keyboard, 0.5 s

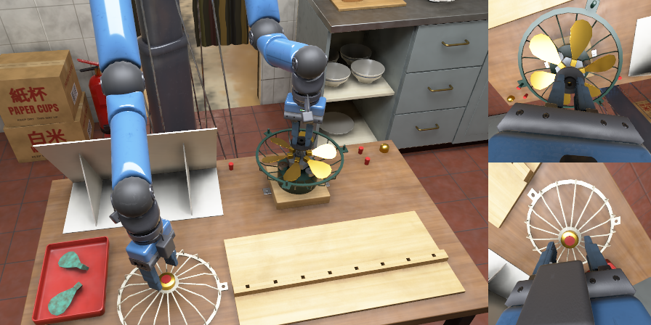R -183 810 553, 12 99 -5, -40 0 -92, 56. L 143 721 897, 0 100 0, -97 0 25, 22. Base. Camera 901, -1 67 75, 100 1 0

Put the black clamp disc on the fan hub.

L> a2 f6 e1 x22
